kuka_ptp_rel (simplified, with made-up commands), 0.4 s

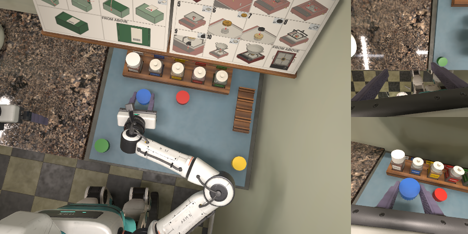R joints 117 49 -111 121 60 -71 83, 560 -207 157, 71 -5 -70, -7 -100 0, 57. L joints 116 34 -80 87 -68 114 -120, 440 175 279, 0 0 -100, 0 -100 0, 128. Torso joints 371. Base. Camera 332 -328 1158, 15 0 -99, 2 -100 1

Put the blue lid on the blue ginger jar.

R: PTP_REL {A1 -2.45, A2 3.28, A3 0.91, A4 -21.01, A5 20.05, A6 20.96, A7 -44.81}
R: GRIP(46.9)
L: PTP_REL {A1 0.08, A2 -0.04, A3 0.03, A4 -0.06, A5 0.05, A6 0.08, A7 0.01}
